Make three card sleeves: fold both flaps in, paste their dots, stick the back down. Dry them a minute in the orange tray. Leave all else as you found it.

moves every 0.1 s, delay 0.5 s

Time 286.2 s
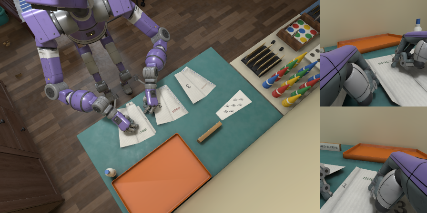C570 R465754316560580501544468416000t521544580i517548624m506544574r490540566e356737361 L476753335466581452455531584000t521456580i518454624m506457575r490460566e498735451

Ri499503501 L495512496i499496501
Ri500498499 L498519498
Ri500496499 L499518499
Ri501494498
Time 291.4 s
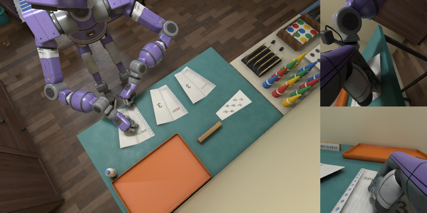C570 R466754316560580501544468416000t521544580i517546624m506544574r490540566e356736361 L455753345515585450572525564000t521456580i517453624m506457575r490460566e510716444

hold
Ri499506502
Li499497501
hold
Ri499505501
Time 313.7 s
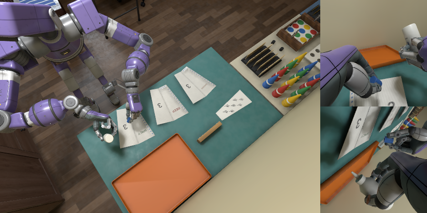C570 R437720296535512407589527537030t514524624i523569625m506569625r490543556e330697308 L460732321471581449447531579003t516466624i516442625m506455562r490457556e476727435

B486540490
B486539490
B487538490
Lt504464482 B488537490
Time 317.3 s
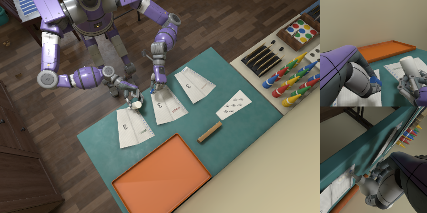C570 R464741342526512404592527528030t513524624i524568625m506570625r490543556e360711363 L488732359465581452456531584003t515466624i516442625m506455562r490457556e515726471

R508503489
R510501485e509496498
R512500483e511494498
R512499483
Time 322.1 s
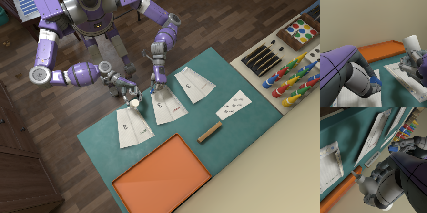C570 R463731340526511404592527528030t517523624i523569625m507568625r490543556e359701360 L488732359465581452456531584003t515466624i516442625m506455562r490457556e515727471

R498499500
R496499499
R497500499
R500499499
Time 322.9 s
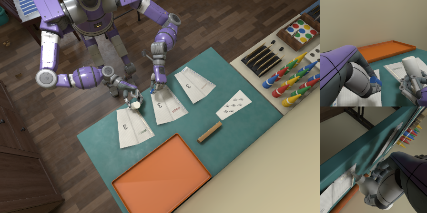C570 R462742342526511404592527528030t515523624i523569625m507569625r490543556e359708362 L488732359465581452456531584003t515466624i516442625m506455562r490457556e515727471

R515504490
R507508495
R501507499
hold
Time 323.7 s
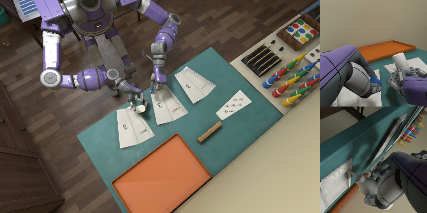C570 R469742337526511404592527528030t515523624i523569625m507569625r490543556e365708362 L488732359465581452456531584003t515466624i516442625m506455562r490457556e515727471

R502495495e503493498
R504491490
R504497490
R503506492
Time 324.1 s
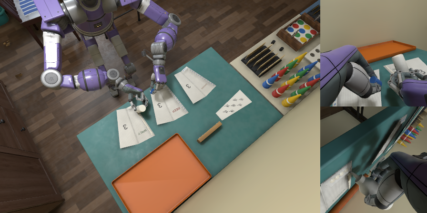C570 R470742338526511404592527528030t515523624i523569625m507569625r490543556e365708362 L488732359465581452456531584003t515466624i516442625m506455562r490457556e515727471

R502506496
hold
R501501502
R501501504
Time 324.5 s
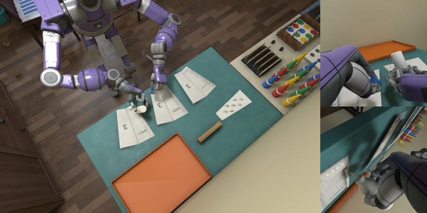C570 R471740335526511404592527528030t515523624i523569625m507569625r490543556e366706361 L488732359465581452456531584003t515466624i516442625m506455562r490457556e515726471

R501501503
R500498501
R500488500
R498476501
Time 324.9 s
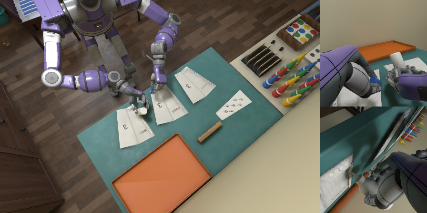C570 R471742334526511404592527528030t515523624i523569625m507569625r490543556e367707362 L488732359465581452456531584003t515466624i516442625m506455562r490457556e515726471

R492468503
R485466505e486478495
R480464506e480474495
R479465507
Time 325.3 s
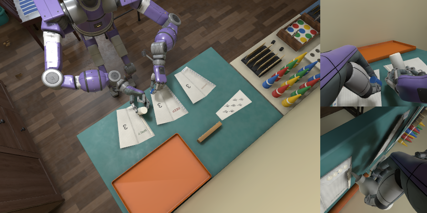C570 R472740335526511404592527528030t515523624i523569625m507569625r490543556e367706361 L488732359465581452456531584003t515466624i516442625m506455562r490457556e515727471

R486479505
hold
hold
hold
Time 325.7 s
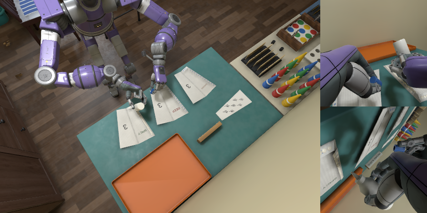C570 R466726337526511404592527528030t515523624i523569625m507569625r490543556e361697359 L488732359465581452456531584003t515466624i516442625m506455562r490457556e515727471

hold
hold
R507511495
R513522491
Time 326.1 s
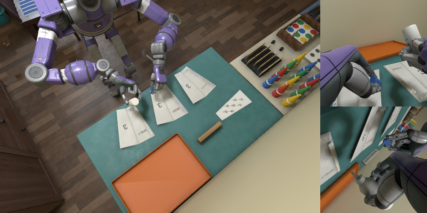C570 R463721338526511404592527528030t515523624i523569625m507569625r490543556e358694359 L488732359465581452456531584003t515466624i516442625m506455562r490457556e515727471

R516528489
R516528489
R516528489
R515527490e516513503
R510522494
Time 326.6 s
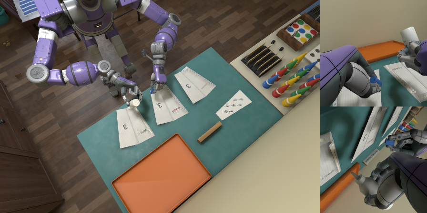C570 R465725336526511404592527528030t515523624i523569625m507569625r490543556e360697359 L488732359465581452456531584003t515466624i516442625m506455562r490457556e515727471

R505517497
R502510499
hold
R501500502
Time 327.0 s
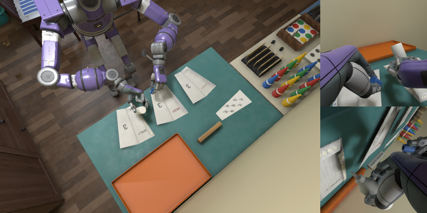C570 R472737331526511404592527528030t515523624i523569625m507569625r490543556e367704361 L488732359465581452456531584003t515466624i516442625m506455562r490457556e515727470

R502501503
R502501503
R501499500
R502494495
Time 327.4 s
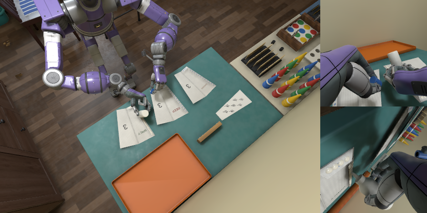C570 R473742330526511404592527528030t515523624i523569625m507569625r490543556e368707361 L488732359465581452456531584003t515466624i516442625m506455562r490457556e515727470

R503491490
R504497490
R503505493
R501506497
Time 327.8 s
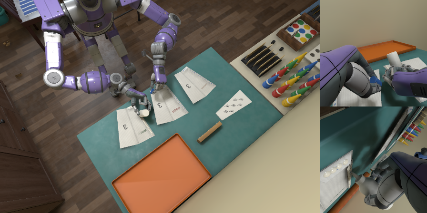C570 R474742331526511404592527528030t515523624i523569625m507569625r490543556e369707362 L488732359465581452456531584003t515466624i516442625m506455562r490457556e515727470

R500503499
R501501502
R502501503t504534487i498482494m499485494
R502500503
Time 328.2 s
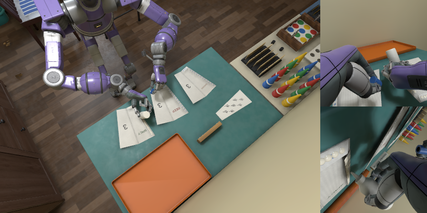C570 R475741328526511404592527528030t515523624i523569625m507569625r490543556e370706361 L488732359465581452456531584003t515466624i516442625m506455562r490457556e515727471

R501498501
R499486501
R496473503
R486466509e486477494
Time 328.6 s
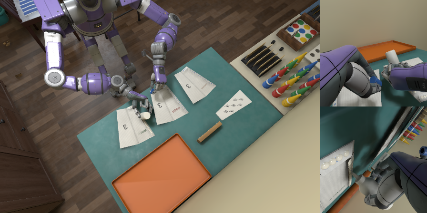C570 R476742328526511404592527528030t515523624i524569625m507569625r490543556e371707362 L488732359465581452456531584003t515466624i516442625m506455562r490457556e515727471

R476465517e477475494
R470466521
R470469521
R481480513
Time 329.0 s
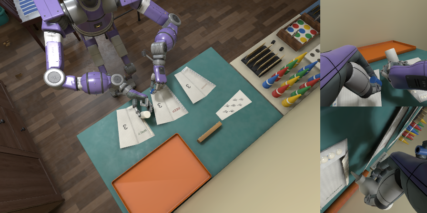C570 R475736329526511404592527528030t515523624i524569625m507569625r490543556e370704361 L488732359465581452456531584003t515466624i516442625m506455562r490457556e515727470

R493493505
hold
hold
hold
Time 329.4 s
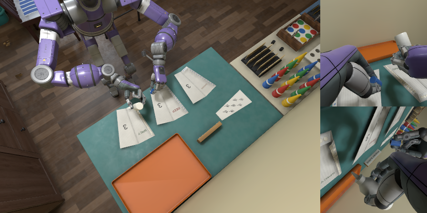C570 R464722337526511404592527528030t515523624i524569625m507569625r490543556e359695359 L488732359465581452456531584003t515466624i516442625m506455562r490457556e515727471

hold
hold
hold
R499500500
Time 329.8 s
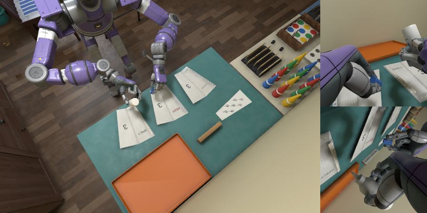C570 R463721338526511404592527528030t515523624i524569625m507569625r490543556e358694359 L488732359465581452456531584003t515466624i516442625m506455562r490457556e515727471

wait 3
B500502500
B500505500
R501500500 B499510500
B498515500
B498520501
B498525501
B498529501
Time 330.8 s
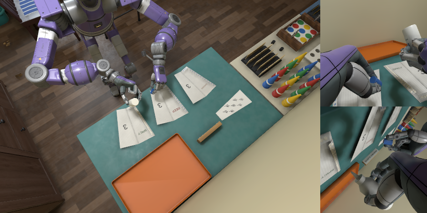C570 R463721338526511404592527528030t515523624i524569625m507569625r490543556e358694360 L489732359465581452456531584003t515466624i516442625m506455562r490457556e516727471

B497533500
B497535501
B497537501
B497538501
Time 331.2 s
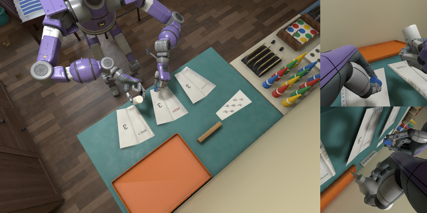C570 R470721343526511404592527528030t515523624i524569625m507569625r490543556e365694364 L495732364466581452455531584003t515466624i516442625m506455562r490457556e523727475

B497538500
B497537501
B497535501
B497534501
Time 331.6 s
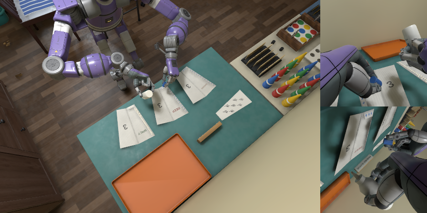C570 R483721351526511404592527528030t515523624i524569625m507569625r490543556e378694372 L508732372466581452455531584003t515466624i516442625m506455562r490457556e535727484

B497531500
B498528501
B498524501
B499519501
